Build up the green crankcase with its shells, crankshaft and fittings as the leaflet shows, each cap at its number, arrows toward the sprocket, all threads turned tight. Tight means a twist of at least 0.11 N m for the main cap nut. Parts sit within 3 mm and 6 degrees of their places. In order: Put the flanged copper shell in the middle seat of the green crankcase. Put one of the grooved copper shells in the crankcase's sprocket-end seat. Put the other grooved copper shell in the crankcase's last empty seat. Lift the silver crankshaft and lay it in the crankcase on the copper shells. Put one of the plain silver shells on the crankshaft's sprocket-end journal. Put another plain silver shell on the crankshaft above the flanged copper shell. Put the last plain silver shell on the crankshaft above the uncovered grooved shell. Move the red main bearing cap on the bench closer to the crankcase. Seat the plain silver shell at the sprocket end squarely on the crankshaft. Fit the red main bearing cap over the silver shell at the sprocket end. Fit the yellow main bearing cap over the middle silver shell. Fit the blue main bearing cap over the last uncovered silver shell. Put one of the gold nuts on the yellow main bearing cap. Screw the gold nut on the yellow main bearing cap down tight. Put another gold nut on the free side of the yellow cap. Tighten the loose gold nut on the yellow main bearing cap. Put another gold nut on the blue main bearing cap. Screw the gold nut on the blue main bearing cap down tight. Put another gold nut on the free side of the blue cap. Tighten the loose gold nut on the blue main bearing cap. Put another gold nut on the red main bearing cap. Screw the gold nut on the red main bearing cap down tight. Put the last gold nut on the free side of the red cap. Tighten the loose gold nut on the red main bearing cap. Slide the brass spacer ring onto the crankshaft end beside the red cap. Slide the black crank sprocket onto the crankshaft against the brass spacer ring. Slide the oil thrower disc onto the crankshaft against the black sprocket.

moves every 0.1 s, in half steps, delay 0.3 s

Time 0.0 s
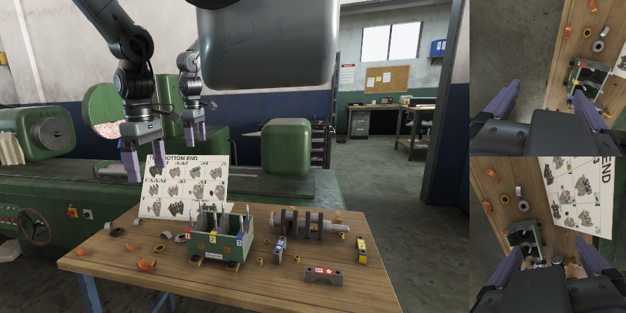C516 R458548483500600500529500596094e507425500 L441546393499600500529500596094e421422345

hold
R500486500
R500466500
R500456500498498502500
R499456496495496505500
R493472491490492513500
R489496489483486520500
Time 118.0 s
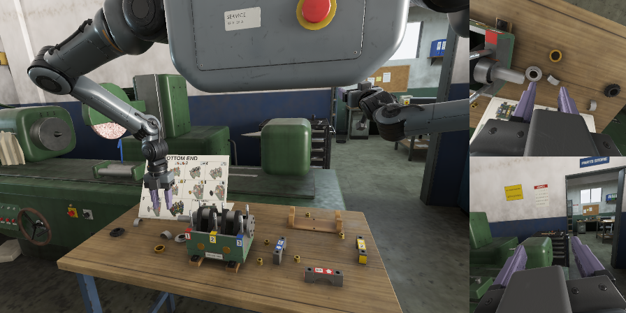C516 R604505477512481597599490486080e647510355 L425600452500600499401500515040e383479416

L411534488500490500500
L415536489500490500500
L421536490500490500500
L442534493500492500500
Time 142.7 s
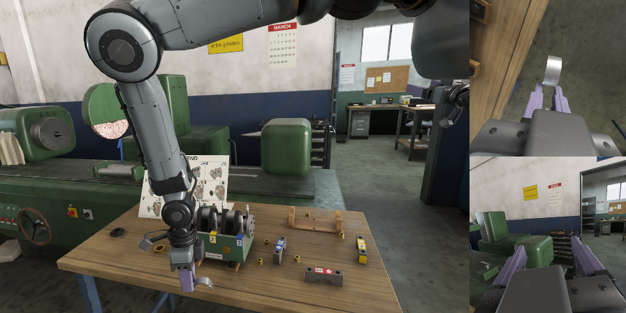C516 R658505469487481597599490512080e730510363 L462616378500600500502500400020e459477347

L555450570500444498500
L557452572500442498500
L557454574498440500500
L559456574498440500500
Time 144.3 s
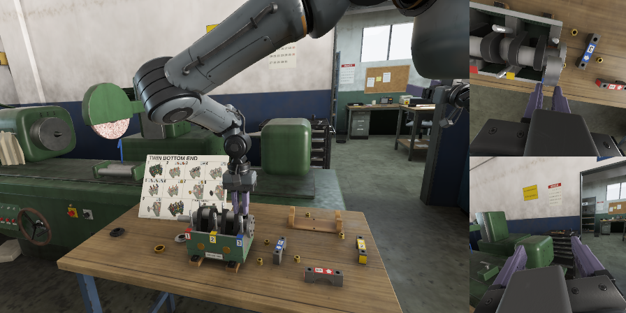C516 R658505469487481597599490512080e730510363 L498592423500600500596500471020e468497361

L500528502
L500528502
L498530500
L498530500
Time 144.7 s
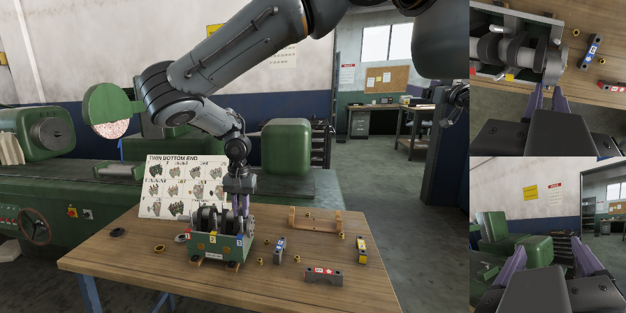C516 R658505469487481597599490512080e730510363 L498596424499600500596500472020e469499362

L500528498
L500524500
L500514500
hold
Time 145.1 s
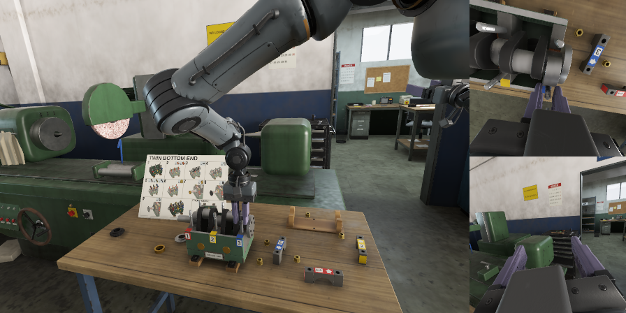C516 R658505469487481597599490512080e730510363 L498603423499600500596500471020e471503362

hold
hold
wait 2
L500500502
hold
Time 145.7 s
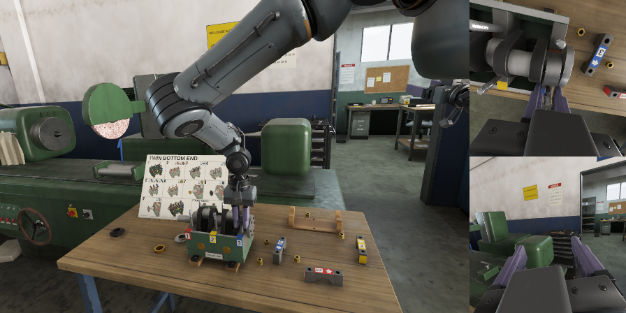C516 R658505469487481597599490512080e730510363 L498604423499600500596501471020e471503362

hold
L502500502
hold
hold
L504500503500500498512
hold
L502500502502500500500
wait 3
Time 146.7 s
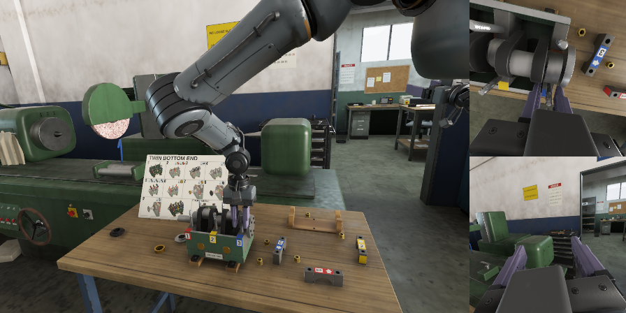C516 R658505469487481597599490512080e730510363 L497604424499600500596501472031e471503362

hold
hold
L510492497
L510472497
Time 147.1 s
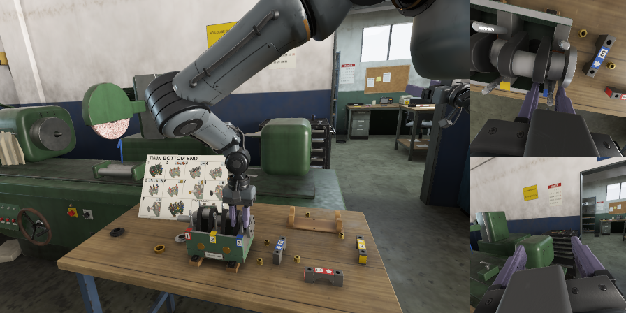C516 R658505469487481597599490512080e730510363 L497604424498600501596502472031e471503362

L506460497
L498454500
L498466500
L500486500
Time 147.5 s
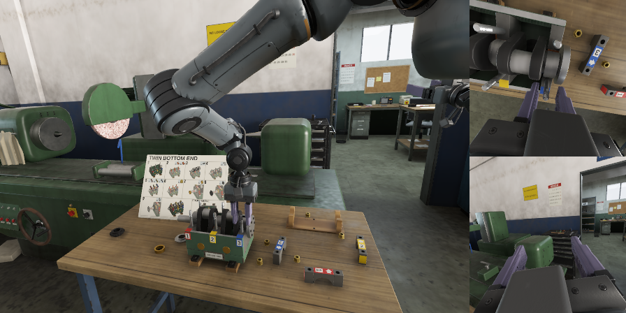C516 R658505469487481597599490512080e730510363 L499599424499600501596501471032e470501361

hold
L500500500
hold
hold
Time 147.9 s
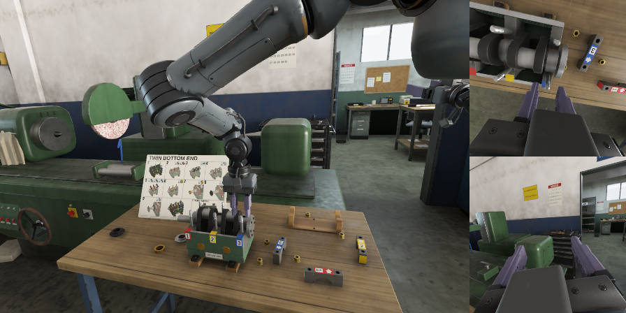C516 R658505469487481597599490512080e730510363 L498594424499600500596501471032e468498361

L511490495500506500512
L525484491500516500500
L549492480498530500500
L573506469498544500500
L585520465500552500500
L588528463500556500500
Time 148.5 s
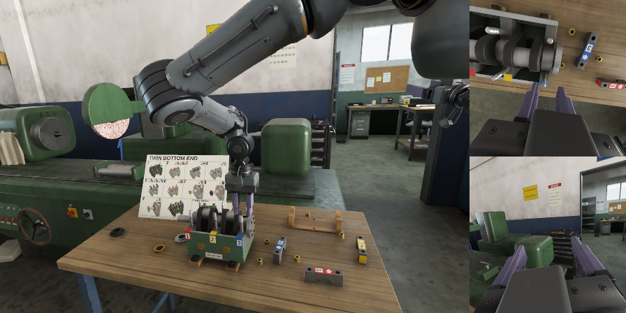C516 R658505469487481597599490512080e730510363 L502592422500600500593501463032e469499362

L587530465500554498500
L587532465498554498500
L586536463498554500500
L587538465500554500500
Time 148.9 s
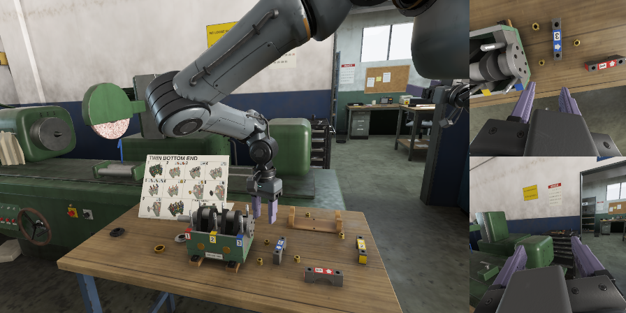C516 R658505469487481597599490512080e730510363 L518596415499600500575501433044e472504362

L585538465500552500500
L583538464500552500500
L583542464500552500500
L581544466500550500500
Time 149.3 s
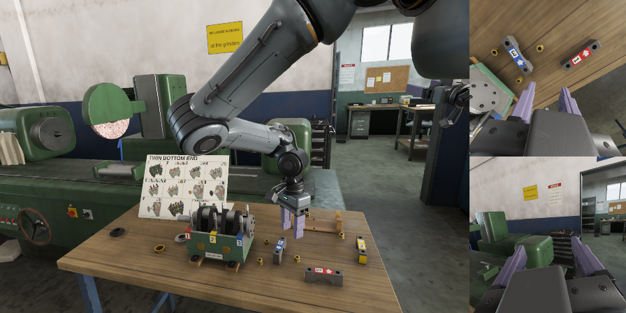C516 R658505469487481597599490512080e730510363 L538604407500600500541500409044e480514364

L577548468500548498500
L570552471500544498500
L549546478500530500500
L528536489500516500500
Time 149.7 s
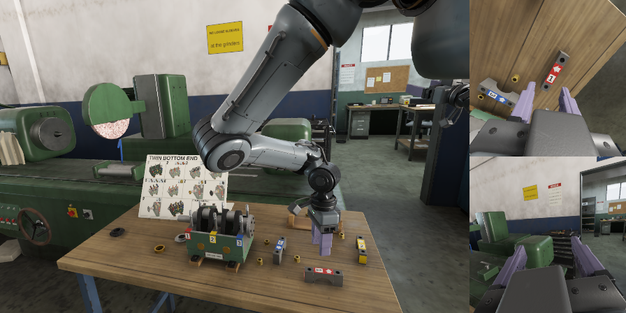C516 R658505469487481597599490512080e730510363 L556613399500600500502500400044e491523366

L508520497500508500500
hold
hold
hold
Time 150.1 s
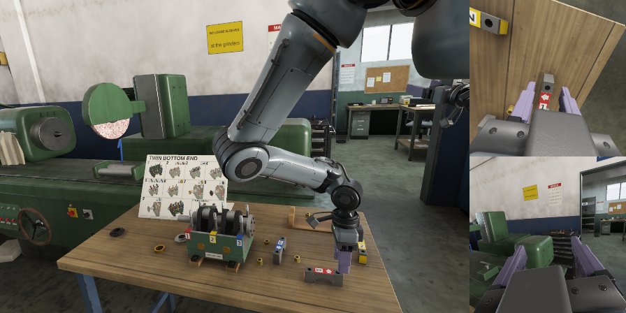C516 R658505469487481597599490512080e730510363 L568623395500600500478500402044e498528368

hold
L500500498
hold
L498500498
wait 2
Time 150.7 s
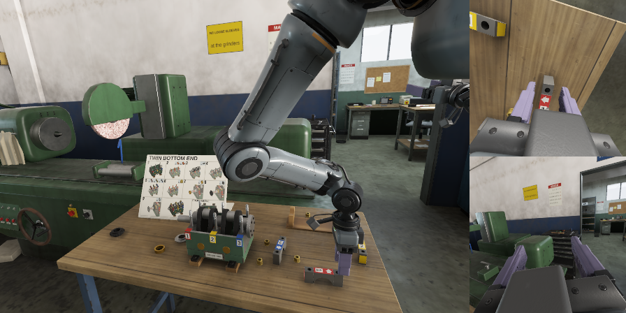C516 R658505469487481597599490512080e730510363 L568624395500600500477500403044e498528368

hold
L502514500
L502528500500500498500
L502534500
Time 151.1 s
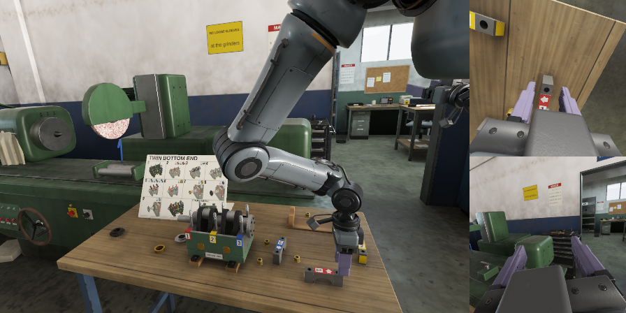C516 R658505469487481597599490512080e730510363 L567624394500600500477500403044e498528368

L500536500
L500532500
L498526500
L498514500
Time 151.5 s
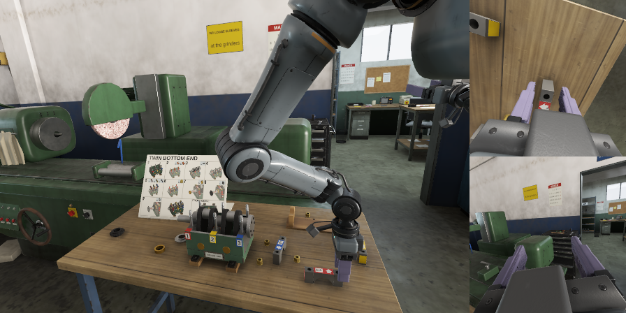C516 R658505469487481597599490512080e730510363 L568631394501600500477500403044e500529368

hold
hold
hold
L500500500500500500460
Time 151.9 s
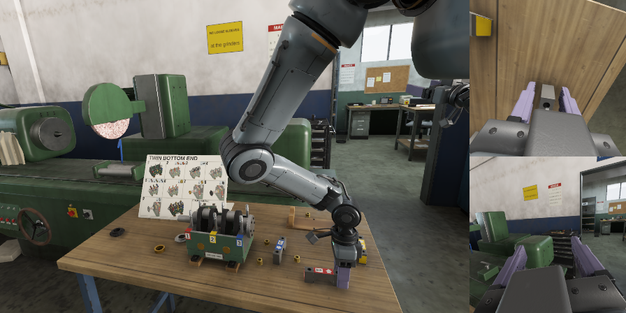C516 R658505469487481597599490512080e730510363 L568634394501600500477500403044e501530368

L500500500500500500460
L500500500500500500460
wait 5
L500500500500500500466
hold
L500496500
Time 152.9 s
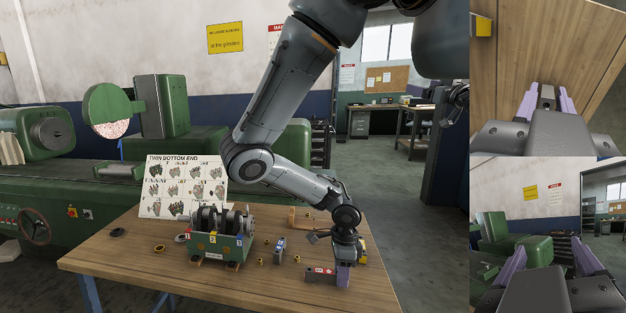C516 R658505469487481597599490512080e730510363 L568634394501600500477500403022e501530368

L500480500
L500458502
L495430505502498502500
L487410508500496502500e478486501
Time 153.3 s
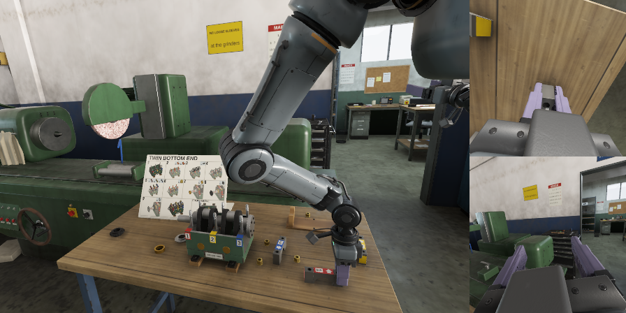C516 R658505469487481597599490512080e730510363 L568634394501600500477500403022e501530368

L476404515500490502500e477482507
L462408525500486502500
L451418534500482502500e469468522
L441428539500476502500e454448540
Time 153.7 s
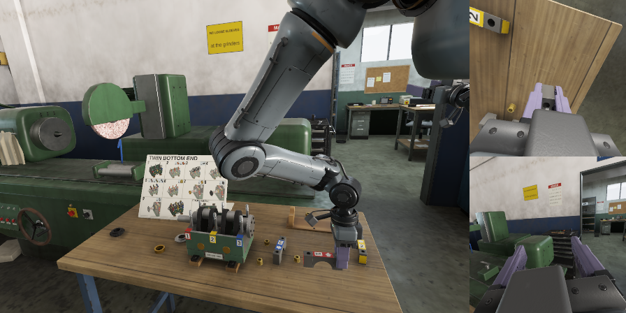C516 R658505469486481597599490512080e730510363 L566618395501600500480500402022e496527368

L430436543500472502500e443428549
L423446546500470502500e442418543
L419456548500468502500e446414531
L417462550500466502500e452422516
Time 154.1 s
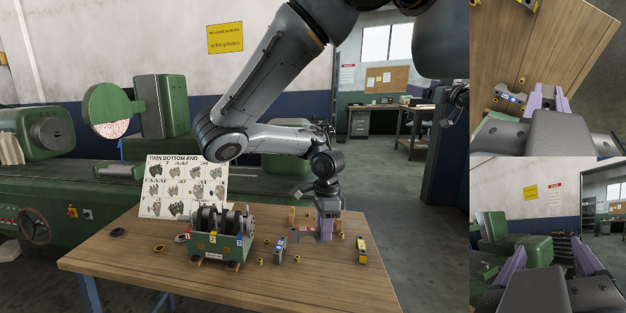C516 R658505469486481597599490512080e730510363 L555600402501600500496500400022e488519372

L415468551500466502500e460440499
L415474551500466502500
L413480551500466502500
L413484551500466502500
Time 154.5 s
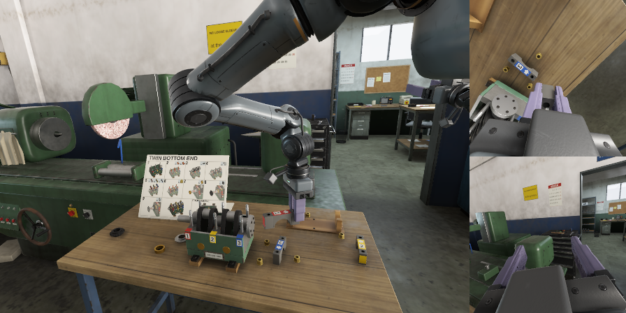C516 R658505469486481597599490512080e730510363 L537592413501600500521500402022e476501378

L412486553502466502500
L412488553501464504500
L413490551499464504500
L412490553500466502500
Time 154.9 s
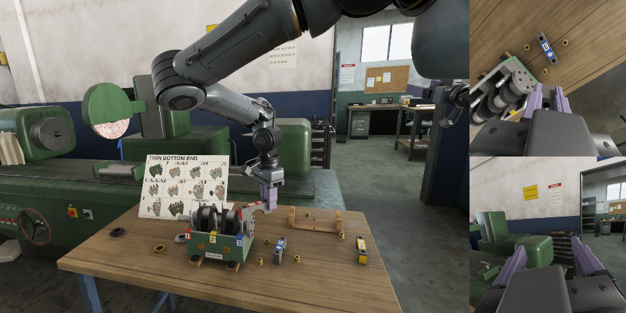C516 R658505469486481597599490512080e730510363 L518588424501600500546500411022e470493375

L411490551500466502500
L413490551500464502500
L413492551500464502500
L412494553500466502500
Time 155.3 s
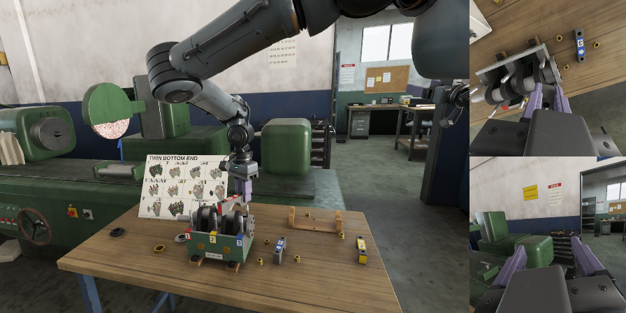C516 R658505469487481597599490512080e730510363 L496586437500600501571500429022e468489375

L413494551500466502500
L415496549500466502500
L421500548500468502500
L432504542500472502500
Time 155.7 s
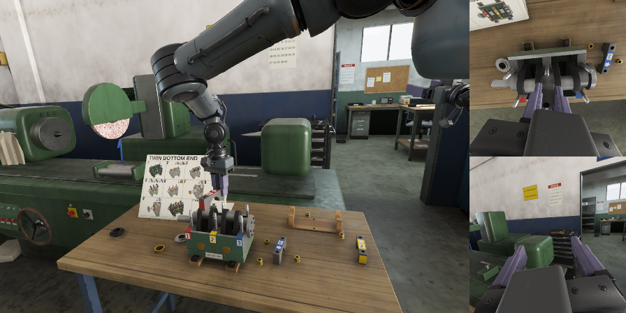C516 R658505469487481597599490512080e730510363 L479586448500600500585500448022e470489379

L458508527500482502500
L481512510500492502500
L494508501
L496502499498500502500
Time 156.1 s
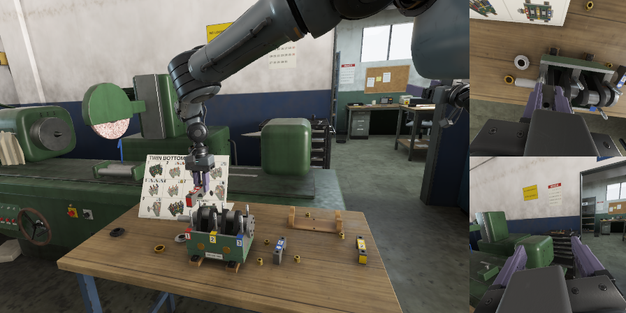C516 R658505469487481597599490512080e730510363 L463586457500600501595500469022e476490389

hold
hold
L502496500498500500500
hold
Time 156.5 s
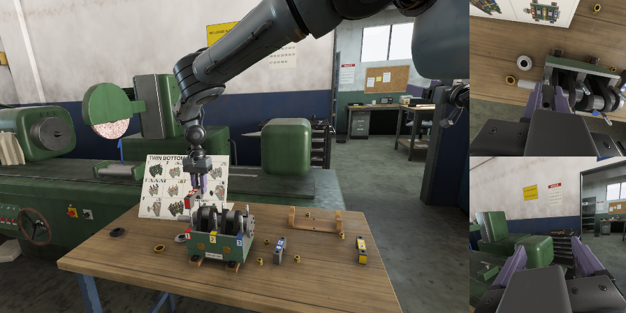C516 R658505469487481597599490512080e730510363 L462588458499600501596501471022e478491391

hold
L498498502e508512503
Le510524497
L500498498e511526495
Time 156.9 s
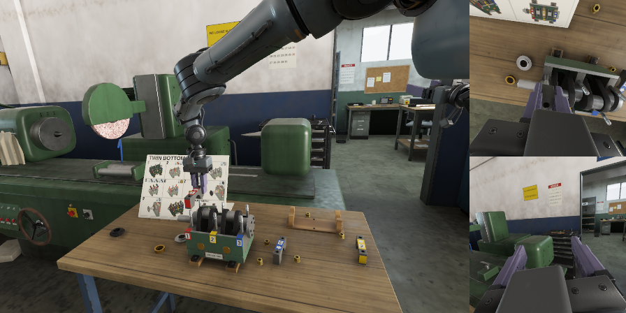C516 R658505469487481597599490512080e730510363 L462588458500600501596501471022e478491392

Le511524493
Le513524496
Le513524496
Le514524498
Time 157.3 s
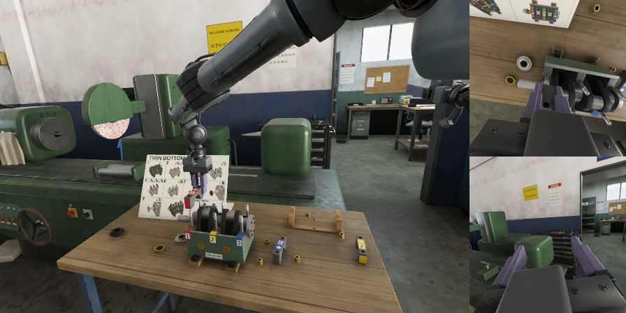C516 R658504469487481597599490512080e730510363 L462588458500600501596500471022e481497391

Le515524496
Le515524496
Le517524496
Le519526496
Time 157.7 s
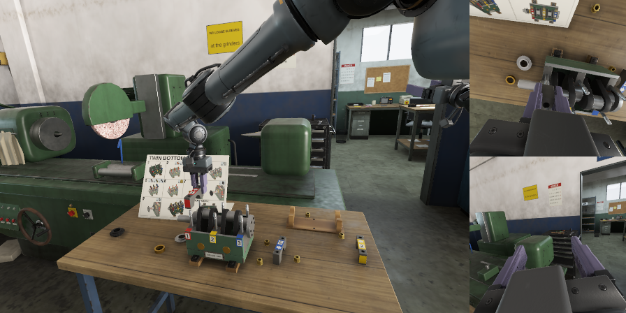C516 R658505469487481597599490512080e730510363 L462588458500600500596500471022e483501390

Le521526497
Le523526497
Le525526497
L500498502e527528497
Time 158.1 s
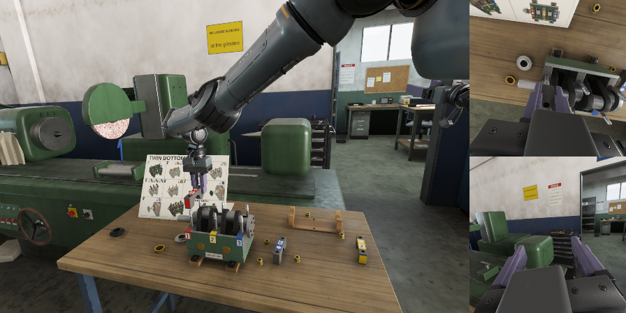C516 R658505469487481597599490512080e730510363 L462588458500600500596500471022e487508388

Le529530498
Le531530496
Le533530496
Le533528494
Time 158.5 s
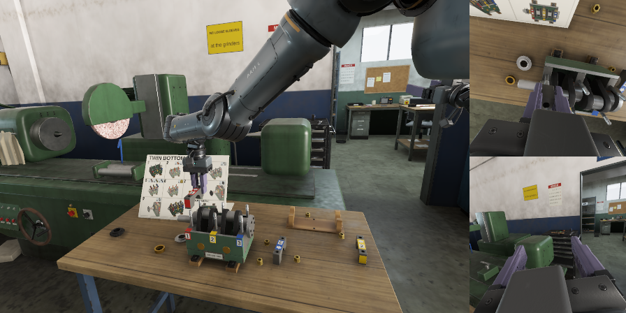C516 R658505469487481597599490512080e730510363 L462588458500600500596500471022e493515387

Le535528494
Le533526494
Le531524494
Le527520493
